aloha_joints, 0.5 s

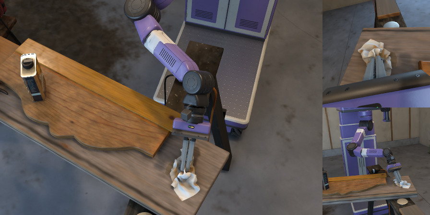R joints 42 64 -92 96 -156 61 58, 1009 73 816, 74 8 -67, 11 -99 0, 3. Torso joints 352. Camera 1563 175 1959, -54 -17 -83, -30 95 0
[0.740, 1.112, -1.604, 1.678, -2.715, 1.057, 1.015, 0.03, 0.352]

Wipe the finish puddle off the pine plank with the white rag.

[0.744, 1.119, -1.602, 1.653, -2.696, 1.044, 0.996, 0.05, 0.352]
